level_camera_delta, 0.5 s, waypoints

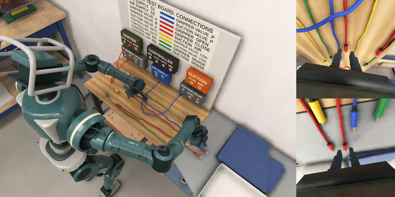R 294 1067 447, 40 87 -29, 60 -1 80, 24. L -122 1066 825, -29 87 40, -81 0 -59, 26. Base. Camera 1105, -1 81 59, 100 1 0

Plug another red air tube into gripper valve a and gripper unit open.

R503524498500499500500 L499522502 B500500500
